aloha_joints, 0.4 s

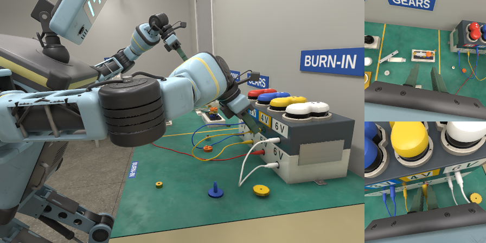R joints 124 23 -85 80 -119 77 59, 704 -114 111, 56 0 -83, 0 -100 0, 11. L joints 146 61 -77 98 -90 92 29, 569 353 316, 53 -9 -84, -16 -99 0, 31. Torso joints 315. Base. Camera 448 -706 333, 7 96 -29, 99 -10 -8
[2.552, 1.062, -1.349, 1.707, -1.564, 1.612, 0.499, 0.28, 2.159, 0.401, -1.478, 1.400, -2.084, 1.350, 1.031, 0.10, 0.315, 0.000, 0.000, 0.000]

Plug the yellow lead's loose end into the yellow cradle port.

[2.551, 1.060, -1.349, 1.705, -1.565, 1.612, 0.498, 0.28, 2.157, 0.383, -1.476, 1.352, -2.081, 1.336, 1.004, 0.00, 0.315, 0.000, 0.000, 0.000]
